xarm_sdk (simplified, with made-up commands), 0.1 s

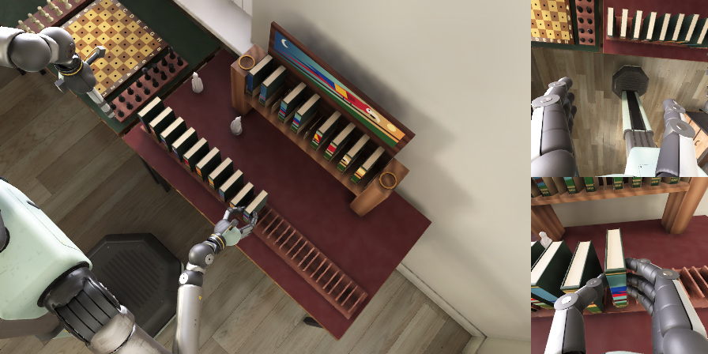R 547 -293 139, 91 -1 -42, -1 -100 0, 20, tips 0 -22 144, 23 15 147, 0 15 145, -23 15 146. L 435 189 507, 0 0 -100, 0 -100 0, 126, tips 0 76 145, 23 -74 147, 0 -74 147, -23 -74 147. Base. Camera 302 -487 1552, 26 16 -95, 67 -74 6
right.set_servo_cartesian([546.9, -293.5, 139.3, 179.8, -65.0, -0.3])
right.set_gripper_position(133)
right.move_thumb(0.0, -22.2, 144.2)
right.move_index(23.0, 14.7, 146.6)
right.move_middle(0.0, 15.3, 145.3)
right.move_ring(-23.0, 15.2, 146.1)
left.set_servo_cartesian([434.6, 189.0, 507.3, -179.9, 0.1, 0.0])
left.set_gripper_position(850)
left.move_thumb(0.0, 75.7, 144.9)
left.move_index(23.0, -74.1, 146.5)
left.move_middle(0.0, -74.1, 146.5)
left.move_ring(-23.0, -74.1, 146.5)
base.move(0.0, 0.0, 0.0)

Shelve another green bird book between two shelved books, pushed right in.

right.set_servo_cartesian([564.9, -291.2, 181.6, 179.9, -65.4, -0.4])
right.set_gripper_position(35)
right.move_thumb(0.0, 1.4, 133.7)
right.move_index(23.0, 0.4, 140.8)
right.move_middle(0.0, 5.8, 141.7)
right.move_ring(-23.0, 2.2, 141.3)
left.set_servo_cartesian([434.0, 189.3, 507.5, -179.9, 0.1, 0.0])
base.move(0.0, -0.1, 0.0)
